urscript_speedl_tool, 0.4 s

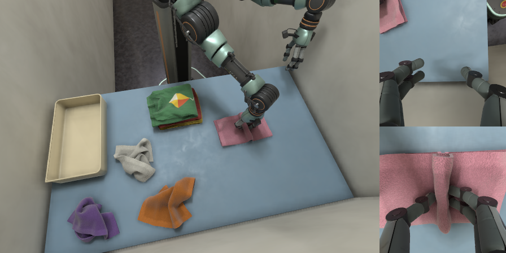R 250 739 325, 1 100 0, 97 -1 25, 20, tips 0 -20 146, 12 16 146, -12 17 146. L 438 617 580, -7 96 -28, 7 29 96, 60, tips 0 39 146, 12 -38 147, -12 -38 147. Base. Camera 760, 0 92 40, 100 0 0

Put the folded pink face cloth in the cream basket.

speedl(in_tool([0.000, 0.000, 0.000, 0.00, 0.00, 0.00]), a=5) # right
rq_move(255) # right
set_thumb([0.000, -0.001, -0.002]) # right
set_index([0.000, -0.011, 0.000]) # right
set_middle([0.000, -0.011, 0.000]) # right
speedl(in_tool([0.000, 0.000, 0.000, 0.00, 0.00, 0.00]), a=5) # left
rq_move(134) # left
set_thumb([0.000, 0.000, 0.000]) # left
set_index([0.000, 0.000, 0.000]) # left
set_middle([0.000, 0.000, 0.000]) # left
set_base([0.000, 0.000, 0.000])
